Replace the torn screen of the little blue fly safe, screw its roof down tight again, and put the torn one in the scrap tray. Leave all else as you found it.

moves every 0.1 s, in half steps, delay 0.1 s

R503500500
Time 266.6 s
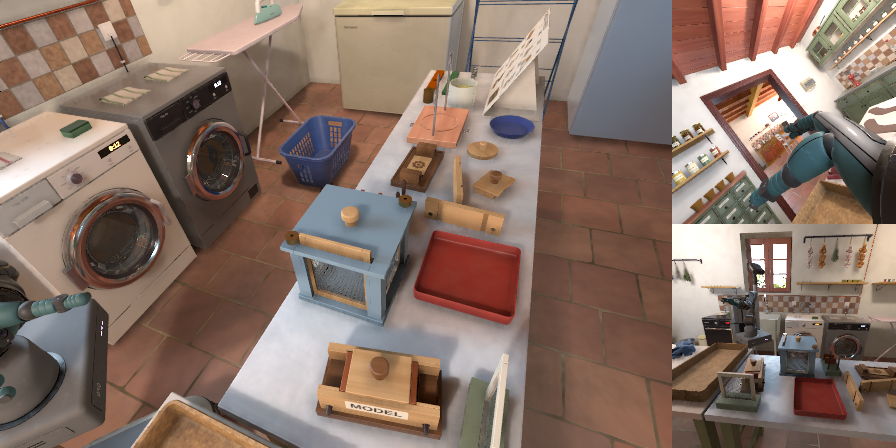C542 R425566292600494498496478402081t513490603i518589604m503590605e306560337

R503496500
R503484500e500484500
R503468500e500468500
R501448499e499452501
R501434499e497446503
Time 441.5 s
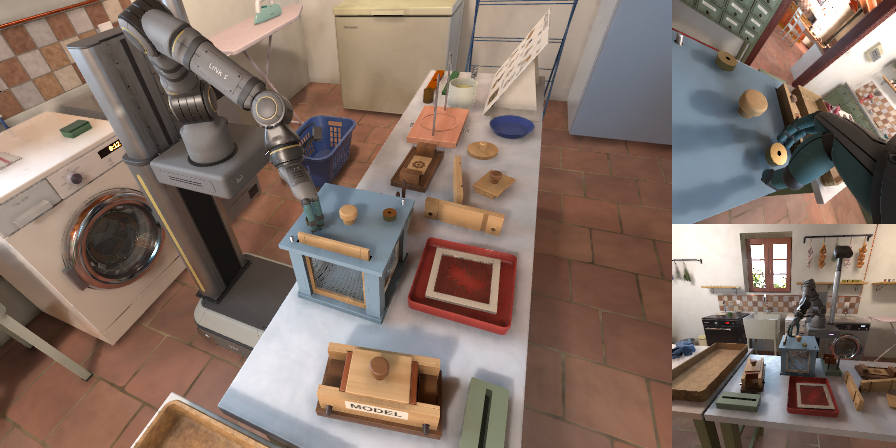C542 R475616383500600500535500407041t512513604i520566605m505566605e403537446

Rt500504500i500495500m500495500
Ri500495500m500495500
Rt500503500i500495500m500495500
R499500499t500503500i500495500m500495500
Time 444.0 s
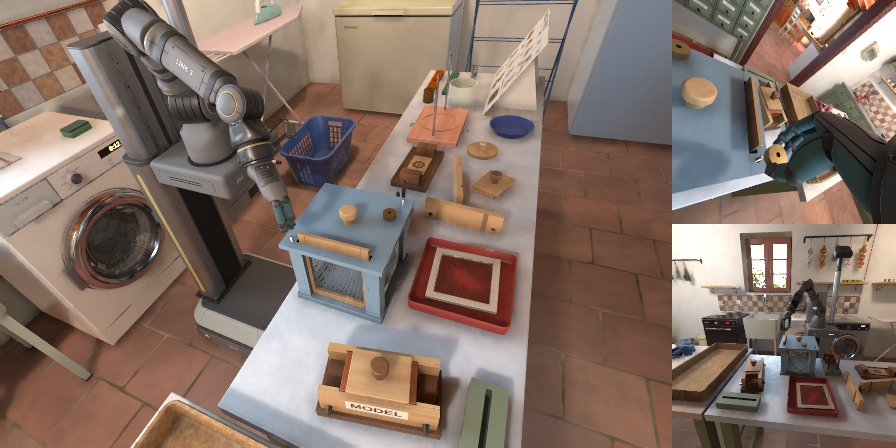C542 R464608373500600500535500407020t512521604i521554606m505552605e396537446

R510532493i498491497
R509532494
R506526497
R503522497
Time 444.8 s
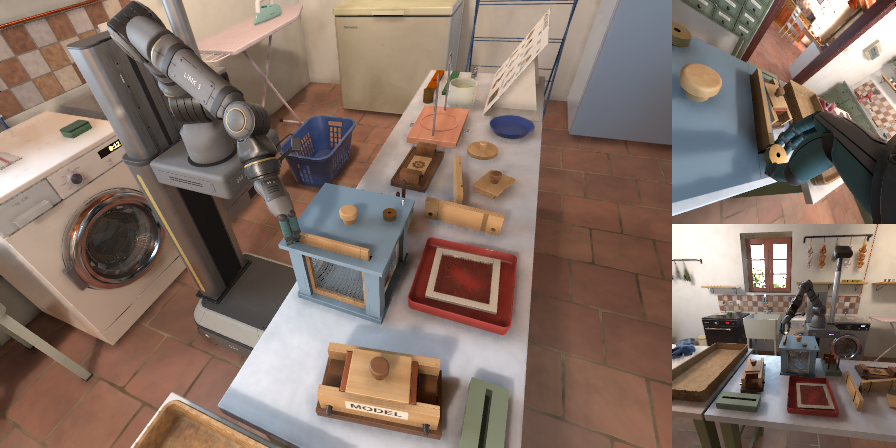C542 R465615372500600500535500406020t512520604i520553606m505552605e398539443

hold
hold
R500504500500534500500
R500504500500570500500
R501502499500600500500e566512500
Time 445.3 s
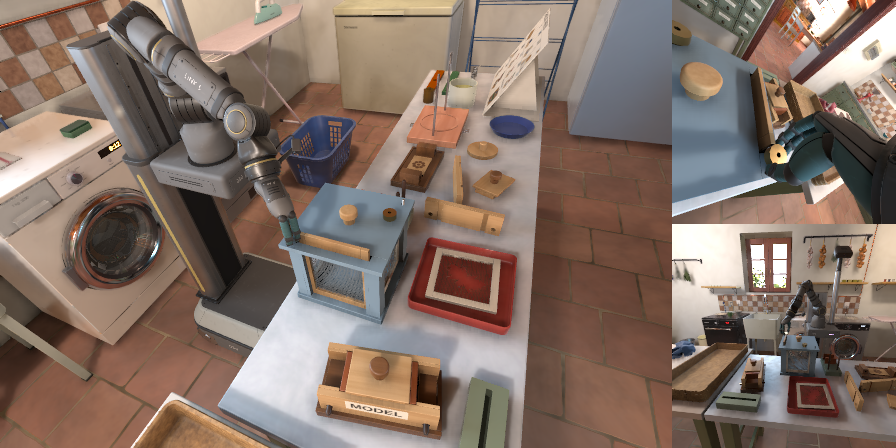C542 R465615372500600500533500406020t512521604i520553605m505552605e399539443

R501502499500612500500
R501502499500616500500
R501502499499618501500
R501502499499620501500
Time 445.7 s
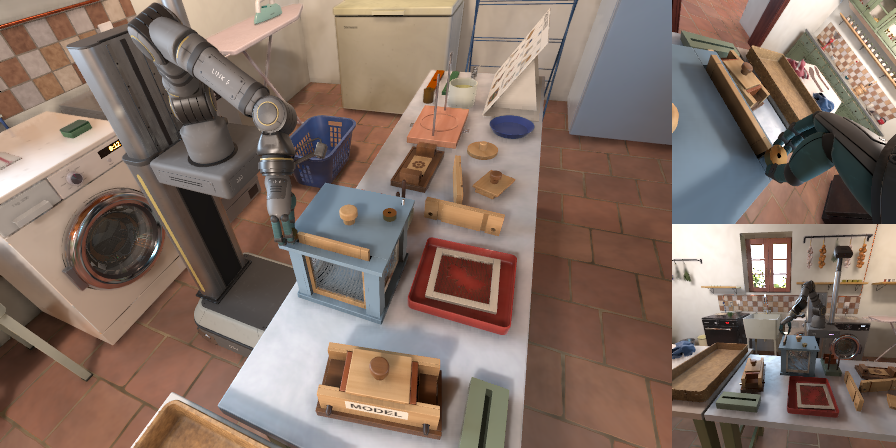C542 R465616372501600501480501402020t511520604i520552605m505552605e409541442

R503502500499614501500
R501502501499584501500
hold
R501502501
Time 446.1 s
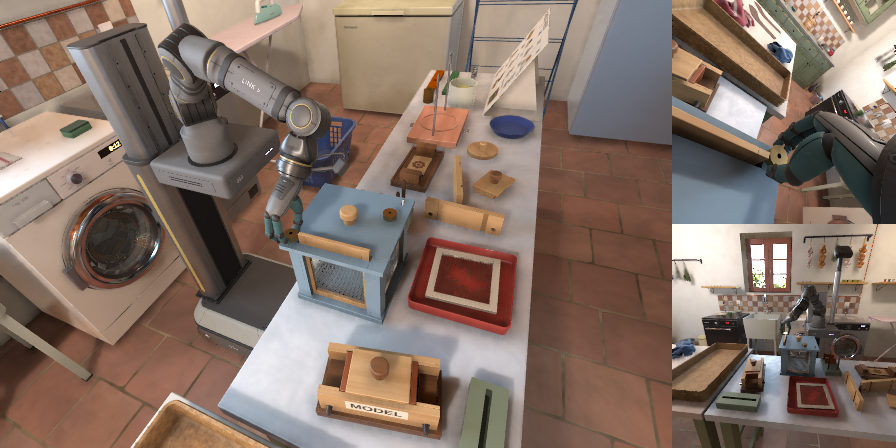C542 R465616372500600500428500431020t510520604i520552605m505552605e421551438

hold
hold
Rt504514497i499493498m501496499
R501502501t502507499i500496499m500498500
R500500503t499500500i500499500m499500500
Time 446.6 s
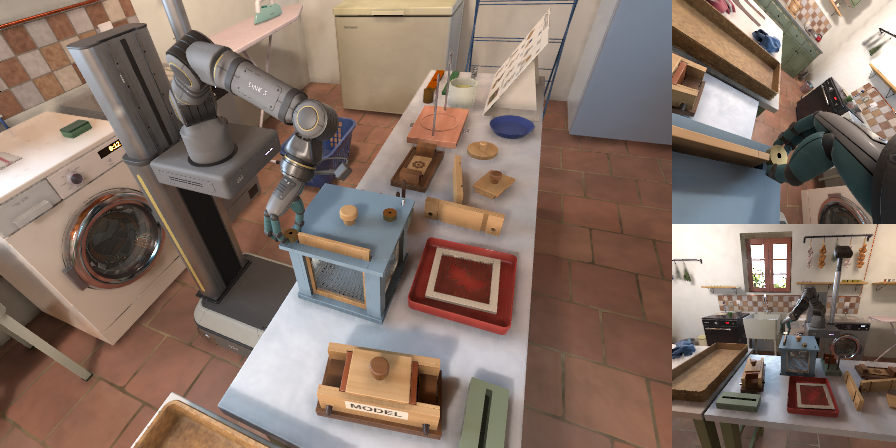C542 R465616372500600500422500437020t511520604i520553605m505552605e423553438

R499500504t500499500i500501500m499501500
Rt500498500i499501500
Rt500498500i499502500m500502500
Rt500497500i499502500m500503500
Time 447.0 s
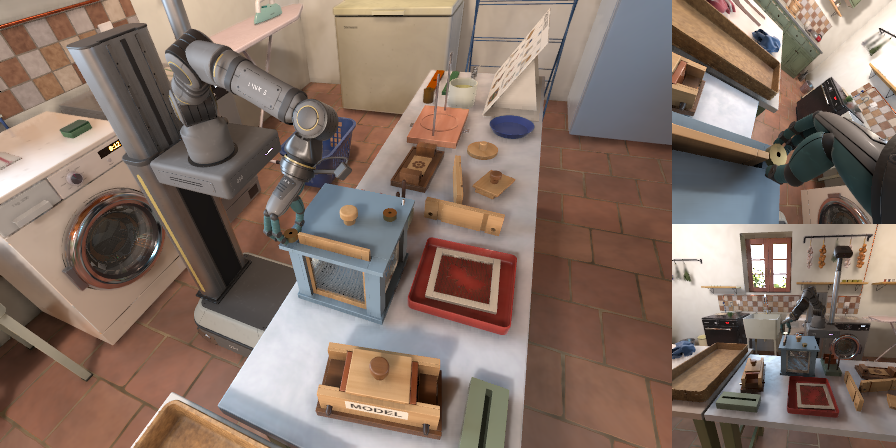C542 R465616372500600500422500437023t511519604i520555606m504553605e423552438

Rt501492500i500510500m500511500
Rt501488500i500518499m501515500
R500498500t501491500i500515499m501514500
Rt501496500i500507500
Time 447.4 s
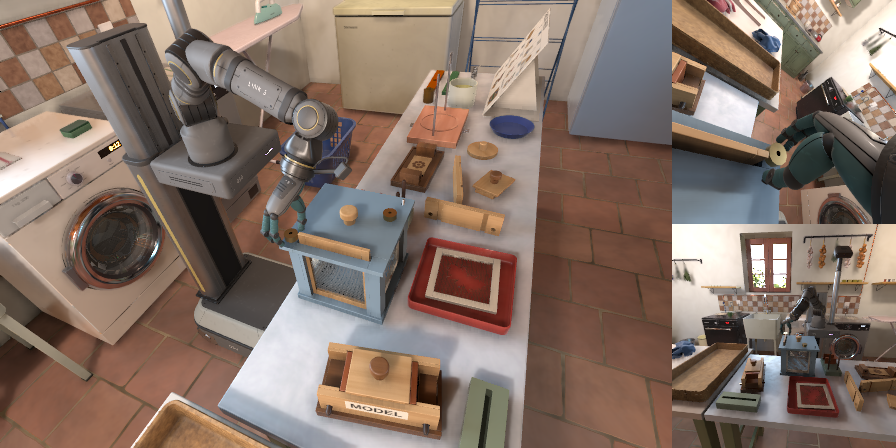C542 R465616372500600500422500437044t511510605i520567606m505565606e423552438

R500488500503500497500t501499500i500501500
R501474501507500493500e487496496
R506464503517500480500
R510466507530502462500
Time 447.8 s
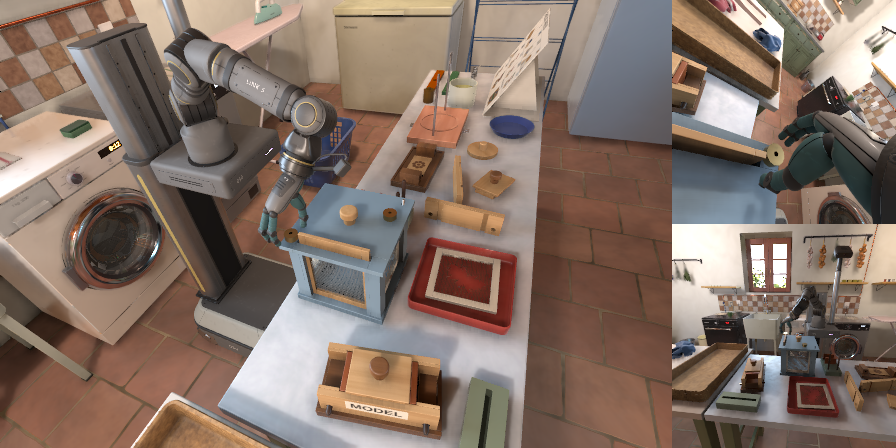C542 R465614373502600502423502437051t512508605i520571605m505571606e422552438

R513472510542502448500
R515476510548500443500
R515482510543500447500
R513488507533500457500
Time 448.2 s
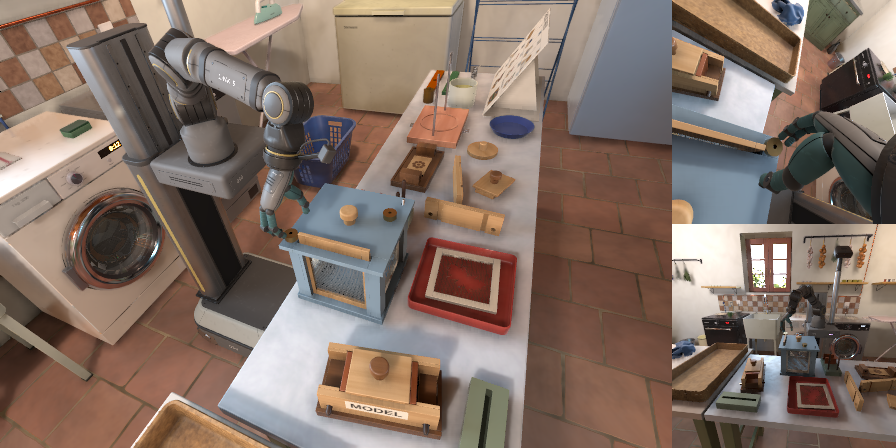C542 R468609375527594522427535441051t512508605i520571605m505571606e416551435

R508500506522500471500
R503514503
R504518499506522494500
R506516494501556499500
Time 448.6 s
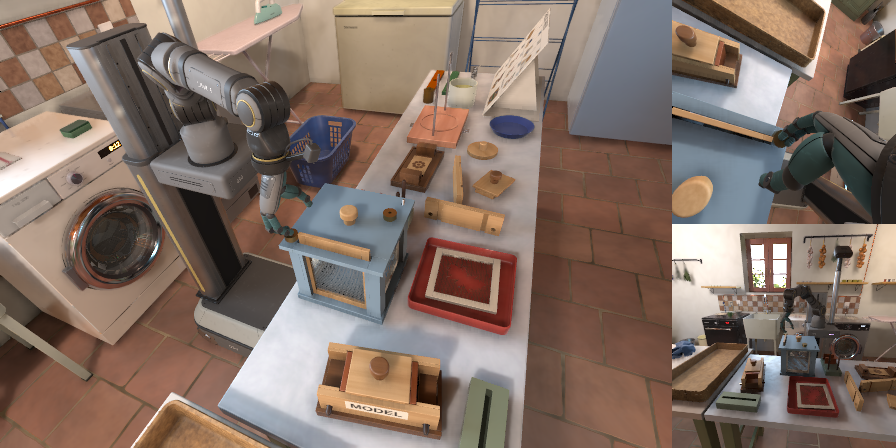C542 R469608376541585532434552446050t512508605i519570605m505570605e411551433

R509514492503588500500e517514495
R511512489501608499500i501503500
R509512486501616499500i501504500
R507512485501618499500i501505501m500503501
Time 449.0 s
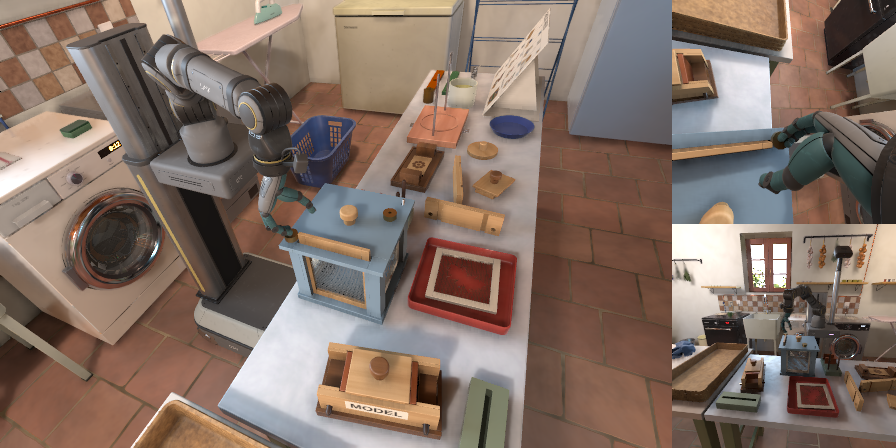C542 R470609374551585512418553479048t512508605i519567605m505568605e413552433

R504502487500598500500i501506501
R504488490m501504501
R504484499500500500500i501507500m501504500
R501486507500432500500i501506500m500503500
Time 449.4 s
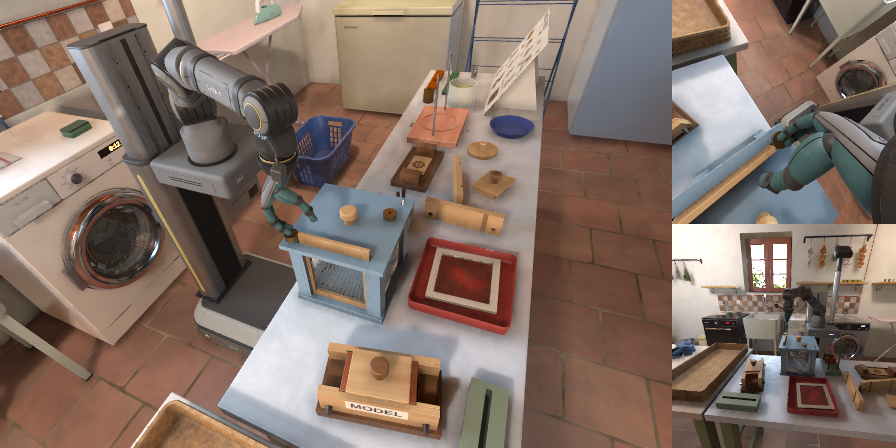C542 R471608371551585487417553520050t512508605i520570606m506571606e417554433

R498490516500380500500i500501500m499500500e472484500
R495496518500350500500i500498500m499499500e463484497
R491498520500338500500i500497500m500498500e460488494
R488500517500334500500e463492494
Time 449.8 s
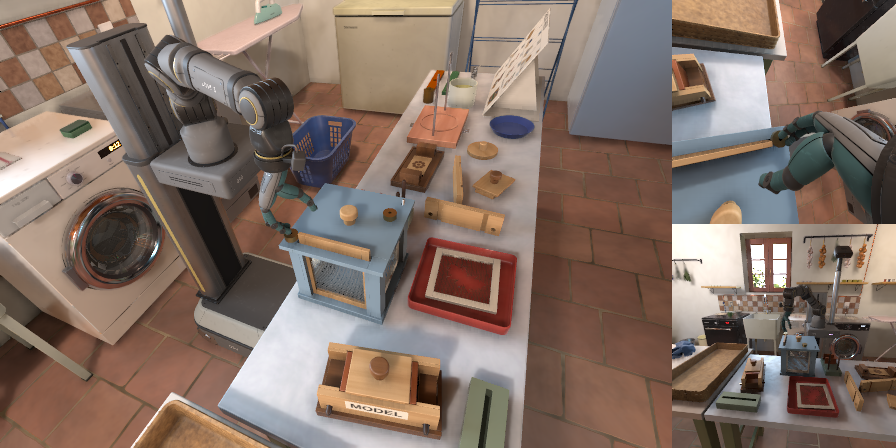C542 R471607374550585518420553471052t512508605i520572606m505572605e414553433

R484500515500334500500e466498491
R481500512500334500500e471504487
R479500507500334500500e473510484
R477500502500334500500e479516481
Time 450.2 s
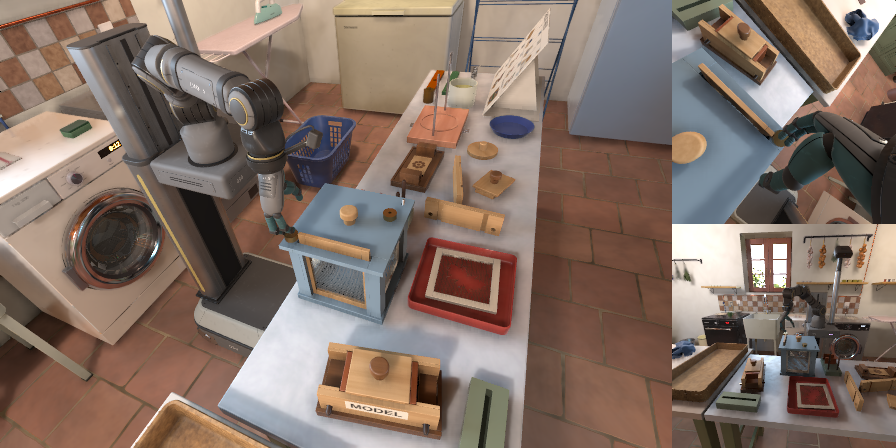C542 R467607378518585550472553420051t512508605i520571606m505571605e408552432

R479498495500334500500e486524480
R480500491500334500500e493528479
R483500488500334500500e500534477
R485500484500334500500e507536479
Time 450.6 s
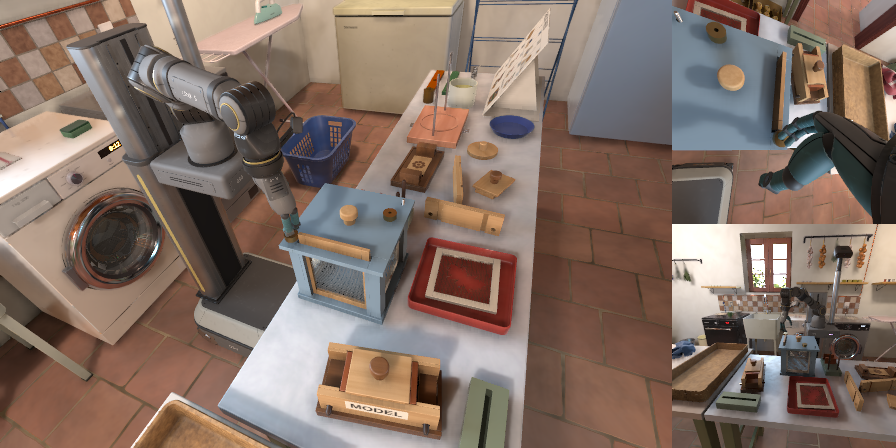C542 R463607377472585545545553428051t512508605i520571606m505571605e406555429

R488500481500334500500e516538482
R493500479500334500500e524538485
R498500477499334501500e530538488
R505500479500334500500
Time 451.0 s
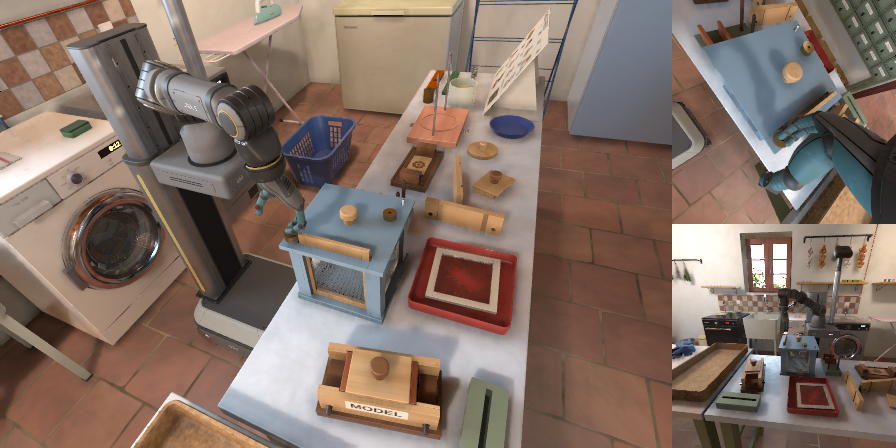C542 R460607373448585507584553489051t512508605i520571606m505571605e407561426

R505508482500364500500
R504522490500412500500
R501526499500488500500
R497520508499564501500
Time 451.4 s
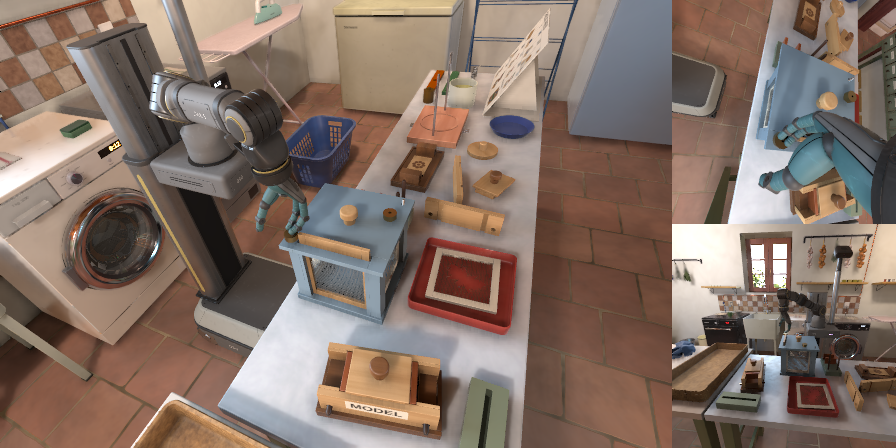C542 R461608369455585472572553545050t512508605i520570606m505571605e412565425

R494514514500622503500
R493512515500652503500i500504500e466472505
R495512518501664501500i500505500m500502501e466468508
R498512518501668501500i501506500m500503501e469466511
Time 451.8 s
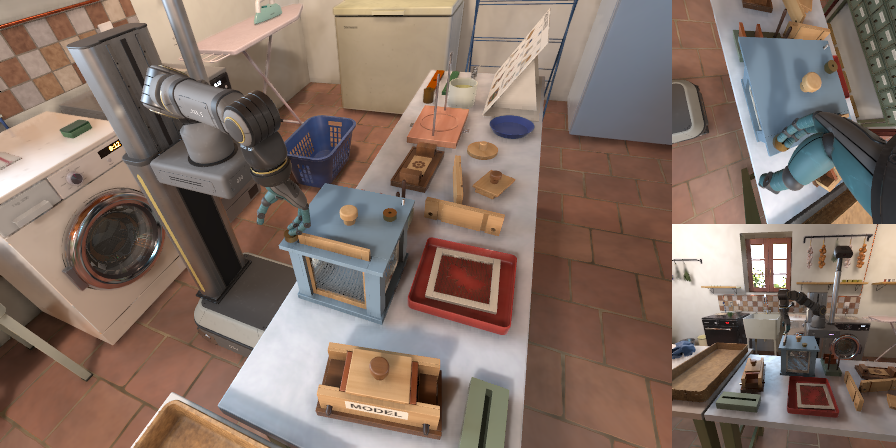C542 R461609373448585501585552499048t513508605i519567605m505569605e409563425

R503512517501670501500i501507500e479464515
R508512517503670503500e488464520
R511512514503670503500i501507500m500503501e498468521
R515512510503670503500e507472521
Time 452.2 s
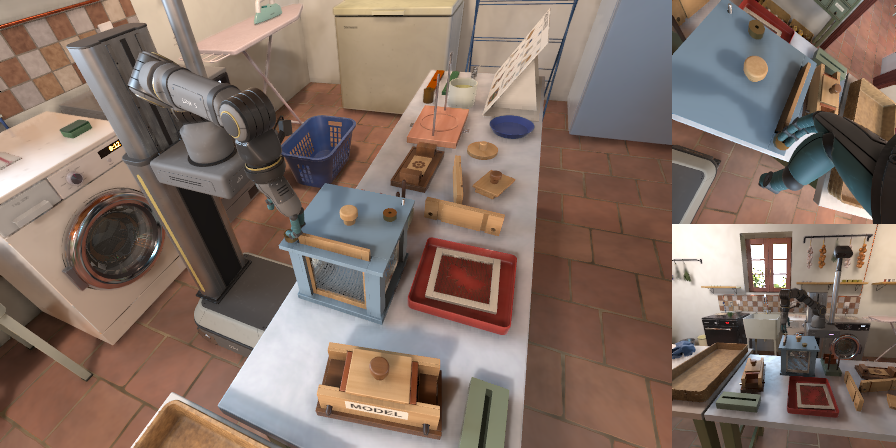C542 R463609377468585541553552433049t513508605i520569605m505570605e405557427

R517514506503670503500i501507500
R517514503503670503500
R517514497504668501500
R516514493504668501500i500507501
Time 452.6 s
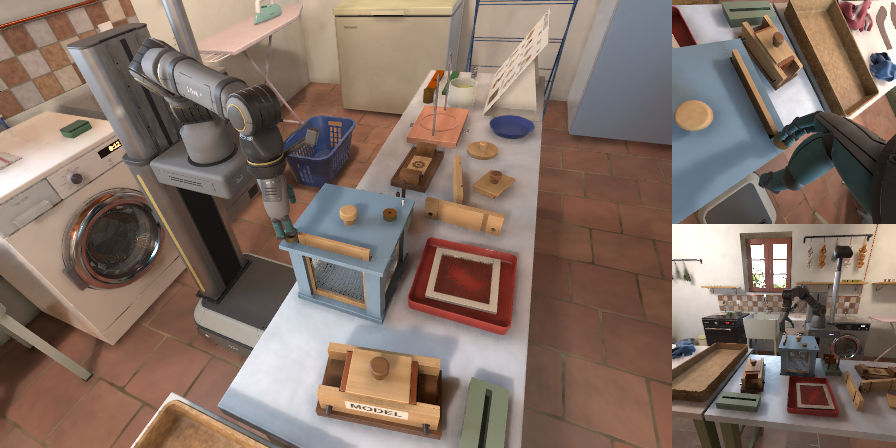C542 R467609377512585551481552417050t513508605i521569605m506570605e407553431

R514514489503670500500e531504506
R512514486503670500500i499508501e533512502
R507514485503670500500i499509500e531518498
R503514483504670499500i499510500m499503502
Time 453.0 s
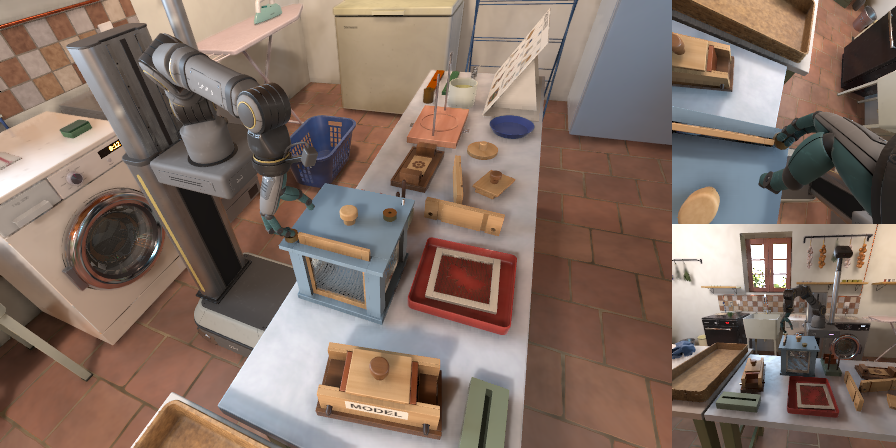C542 R470609374548585522424552462049t513508605i521567606m506570605e412552433

R503504486504640499500i499511500
R502490493504590499500i499512499
R501486501503514500500i499513499m499505501
R500488511503438500500
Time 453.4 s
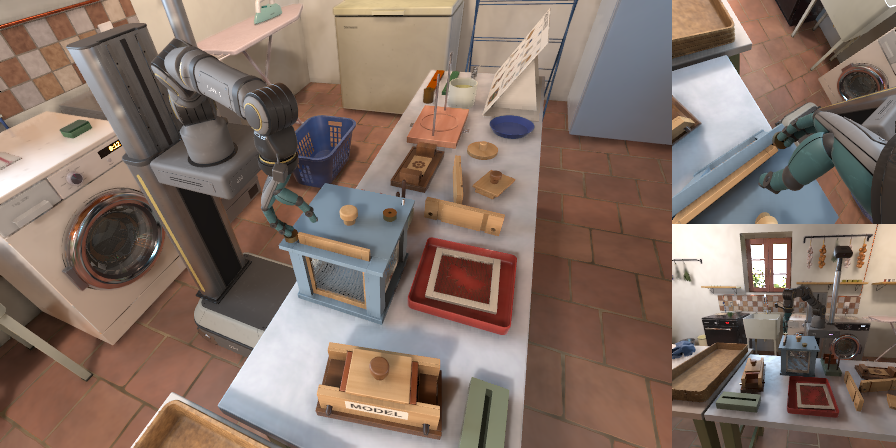C542 R471608371551585488417553519051t513508605i520571606m505571607e417555433

R498492516500382500500m500500499
R495496518500352500500i500497500m501498499e465482498
R491498520500340500500i501492500
R487500518500336500500i501492500
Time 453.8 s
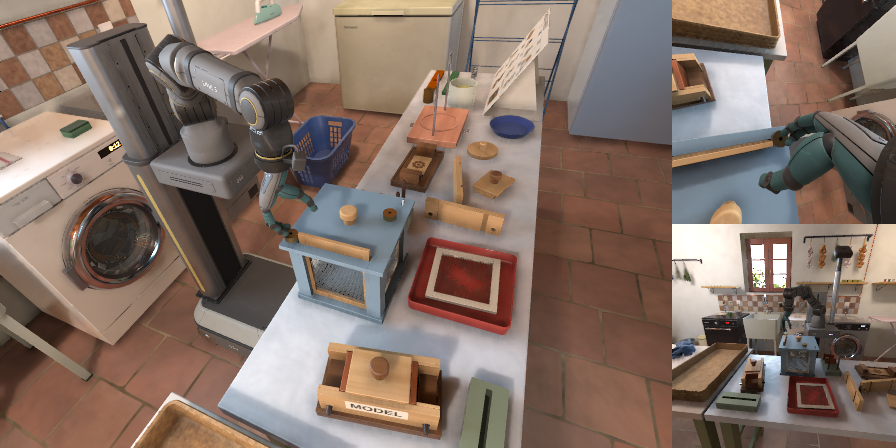C542 R471607374550585518420553471055t512508605i519578605m505572606e414553433

R484500515500334500500
R481500512500334500500i500498500
R480500505500332500500e472514483
R479500501500334500500e476520478
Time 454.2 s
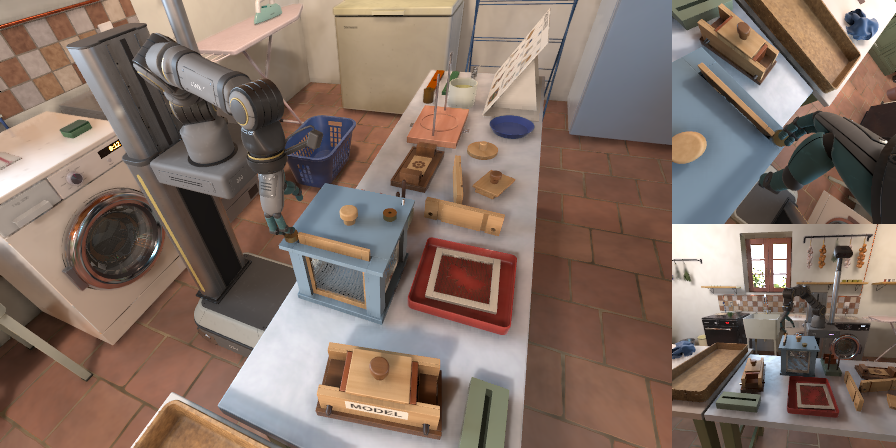C542 R467607378518585550472553420052t512508605i520571605m506571606e409551432

R479500495500334500500e482528476
R479498493500334500500e490530476
R480500488500334500500e499534476
R485500484500334500500e507538476
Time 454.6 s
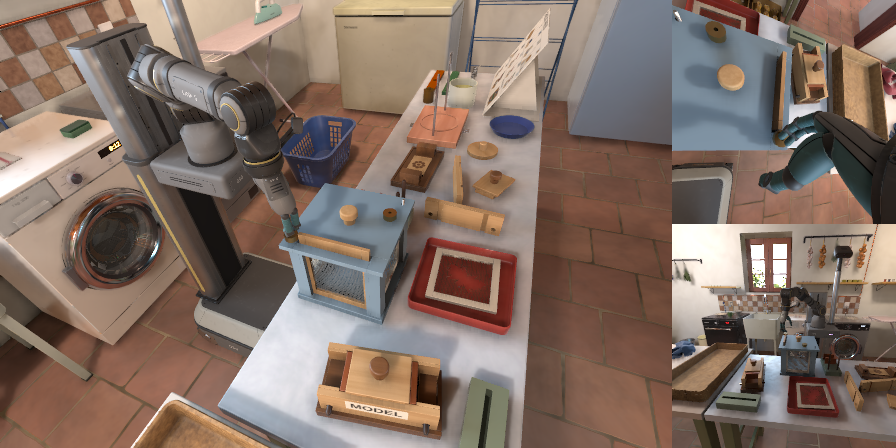C542 R463607377472585545545553428051t512508605i520571605m506571606e406555429

R489500480500334500500
R493500479500334500500
R499500479500332500500
R503500480500334500500
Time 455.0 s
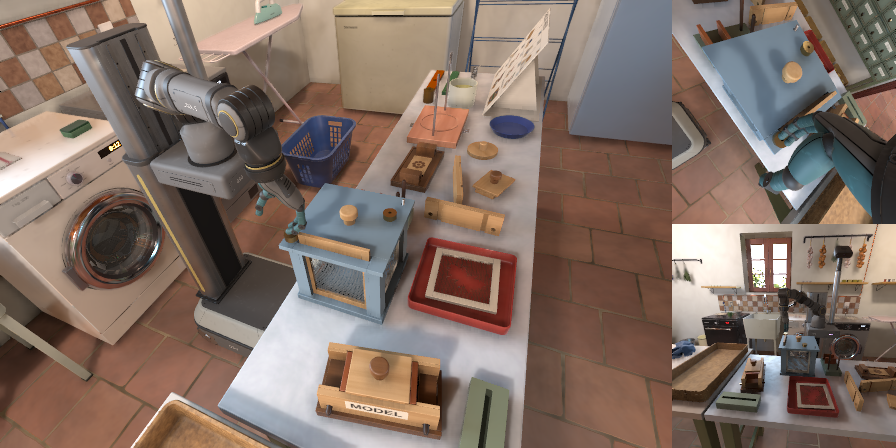C542 R460607373448585507584553489051t512508605i520571605m506571606e407560426

R505500482499364501500
R504500487499412501500
R503500494
hold
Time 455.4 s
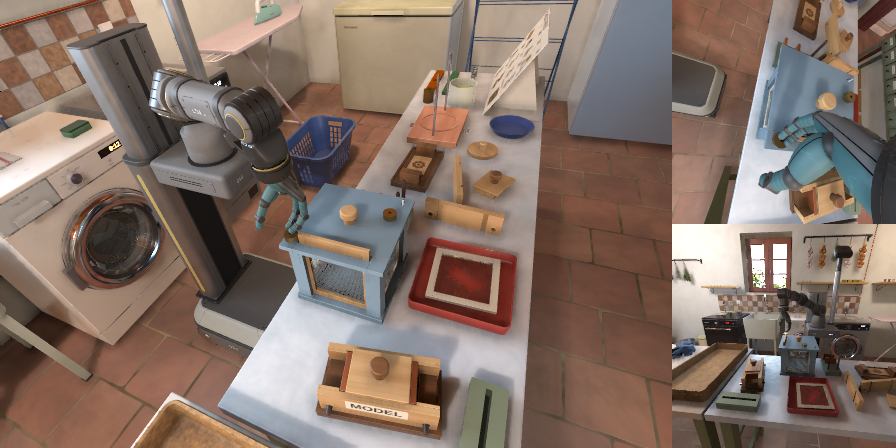C542 R461607369455585472572553545051t512508605i520571605m506571606e412565425

hold
hold
R500514500
R499524501500508500500
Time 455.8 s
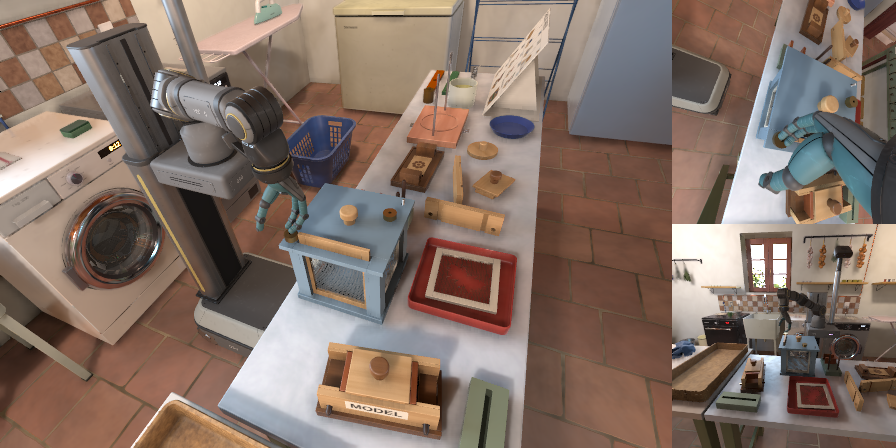C542 R461607369456585470570553547051t512508605i520571605m506571606e413565425

R497526506500550500500
R494516511500598500500e472490497
R493514515501638501500m500501500
R495512518501658501500m500502500
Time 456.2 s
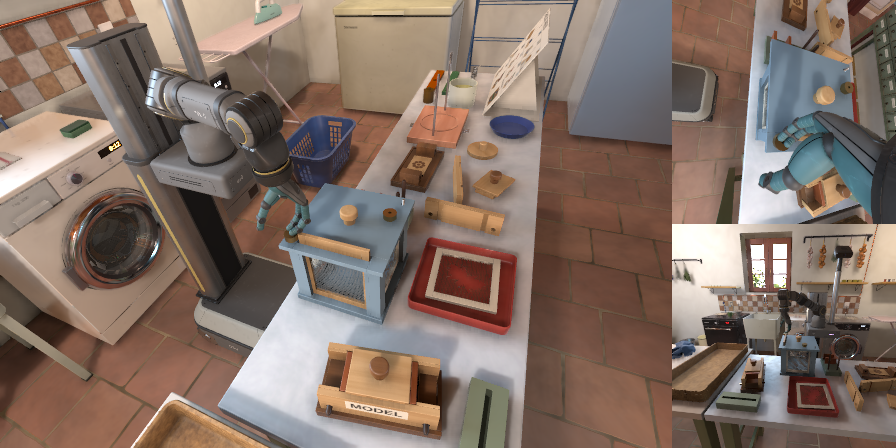C542 R461609371450585483581553526048t512508605i520568605m505569605e411564425

R498512518501666501500i501504501
R501512518501668501500i501505501m500503501e476464515
R505512517501668501500i501506501m500503501e483464517
R510512516501668501500m500503501e490466518
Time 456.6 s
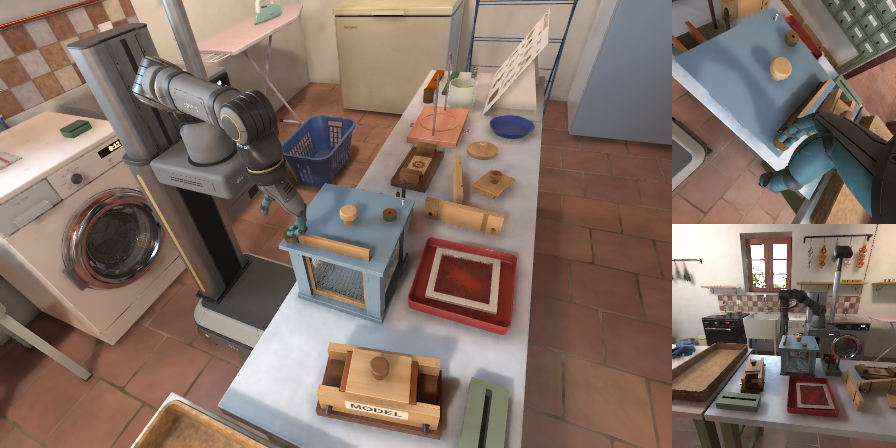C542 R461609375456586527573552455048t513508605i519567605m505570604e407559426

R513512513503668503500i501507501e501470518
R514512509503668503500e510474519
R517514503504668501500i501508501m500503502
R518514499504668501500i501509500
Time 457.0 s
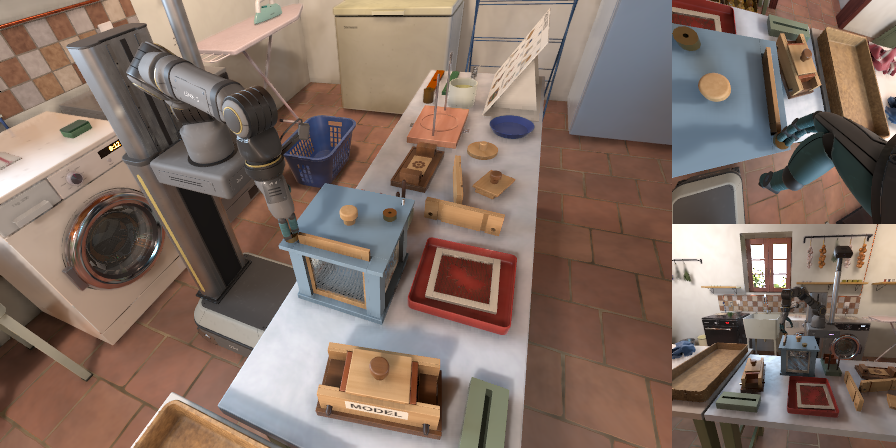C542 R465609378494586551511552415049t513508605i520567606m506571605e406554429

R518514496504668501500m499502502
R517514492504668501500i501510499m499503501
R514514489504668501500i500511499e532508505
R512514486503670500500m499504501e534516501
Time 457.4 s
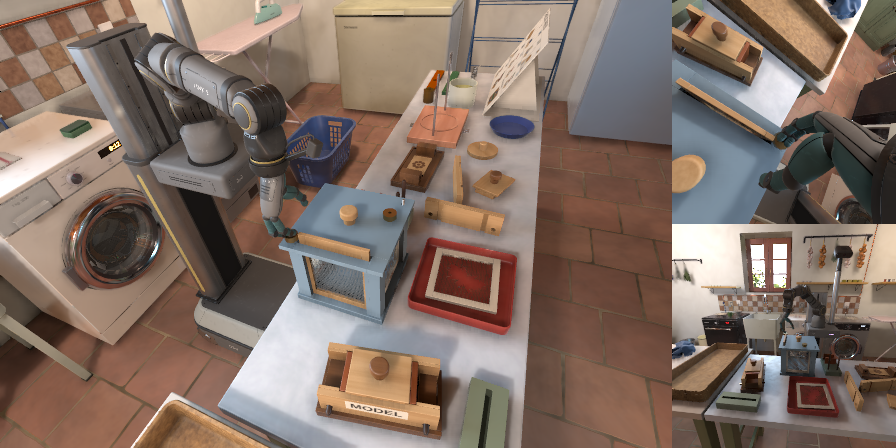C542 R469609376537585537442552438048t513508605i521567606m506569605e410551432

R506512483503670500500i500512499m499505501e533520496
R503510483503662500500i500512499e533524496
R502498487504618499500i500513499m499506501
R500486494504562499500i500513499
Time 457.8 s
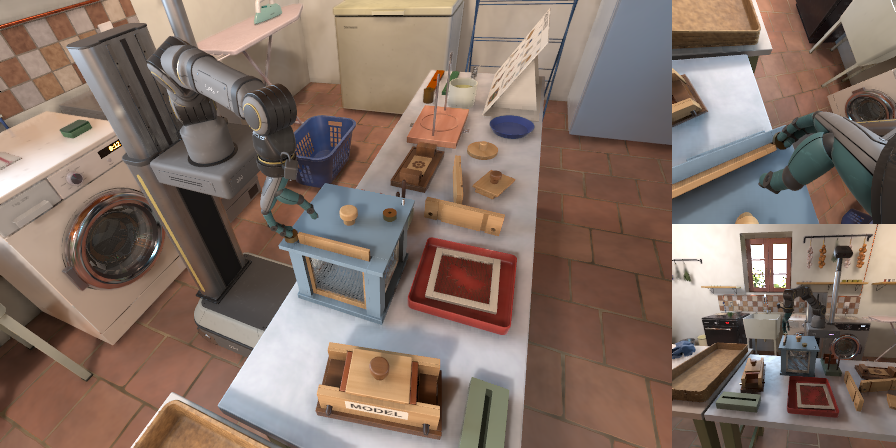C542 R471609372552585495415553505048t513508605i520568605m506569605e415553433

R500484506503480500500i500513499m498506501
R500488511501412499500m499504500
R498494518500366500500i499503500m500498499
R494498520500344500500i500493501m501496499
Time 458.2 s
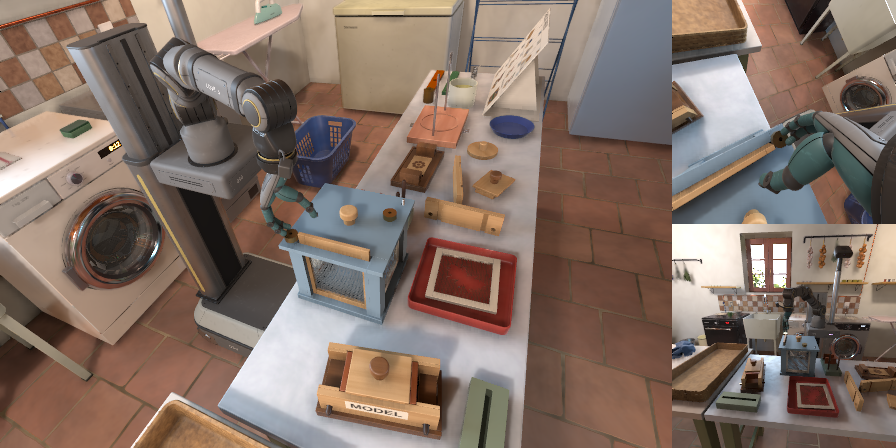C542 R471607372553585501415553499058t513508605i520581604m504575606e416554433

R490500518500338500500i500490501e463486497
R486500517500334500500e462494492
R484500512500334500500e465502487
R481500510500334500500i500498500e469506485
